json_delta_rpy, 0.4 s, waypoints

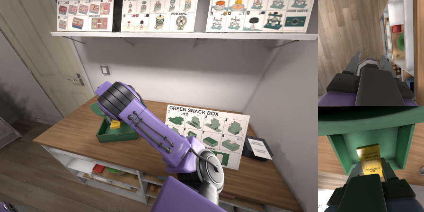R 604 -366 129, -2 0 -100, -75 -66 1, 56. L 484 112 166, 34 0 -94, -1 -100 0, 60. Base. Head -59 36. Camera 95 -75 618, 42 -69 -59, -86 -52 0

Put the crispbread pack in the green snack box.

{"right": {"position": {"x": 34.5, "y": 18.1, "z": -5.6}, "rotation": {"roll": -0.1, "pitch": -0.7, "yaw": -4.0}, "grip": 0.55}, "left": {"position": {"x": 0.1, "y": -0.1, "z": -0.1}}}
